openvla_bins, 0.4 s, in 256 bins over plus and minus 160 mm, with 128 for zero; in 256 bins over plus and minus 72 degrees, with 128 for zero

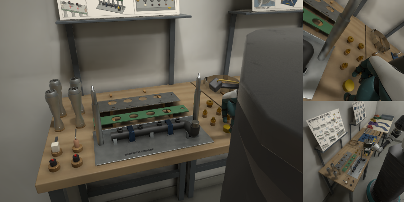R 241 71 683, 2 90 44, -4 -44 90, 26, tips 15 18 124, 15 76 125, 6 44 74, -10 40 66, -21 39 60. Base. Camera 393, -2 -90 -44

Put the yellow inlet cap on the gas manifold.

128 132 130 128 128 128 70 128 128 128 128 128 128 128 128 128 128 128 128 128 128 128 128 128 128
